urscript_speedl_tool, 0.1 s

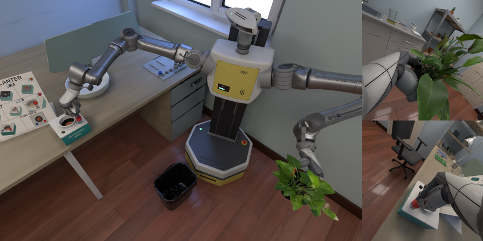R -544 793 734, 0 100 0, -70 0 -71, 0, tips 18 45 134, 26 55 136, 6 53 134, -11 44 68. L 414 700 305, -71 43 -56, -62 0 79, 71, tips 12 -8 133, 25 -100 137, 8 -92 135, -11 -47 60. Base. Camera 1681, 1 75 66, 100 -1 0

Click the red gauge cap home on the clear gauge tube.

speedl(in_tool([0.000, 0.000, 0.000, 0.00, 0.00, 0.00]), a=5) # right
rq_move(255) # right
set_thumb([0.000, 0.000, 0.000]) # right
set_index([0.000, 0.000, 0.000]) # right
set_middle([0.000, 0.000, 0.000]) # right
set_ring([0.000, 0.000, 0.000]) # right
speedl(in_tool([0.000, 0.000, 0.000, 0.00, 0.00, 0.00]), a=5) # left
rq_move(117) # left
set_thumb([0.000, 0.000, 0.000]) # left
set_index([0.000, 0.000, 0.000]) # left
set_middle([0.000, 0.000, 0.000]) # left
set_ring([0.000, 0.000, 0.000]) # left
set_base([0.000, 0.000, 0.00])
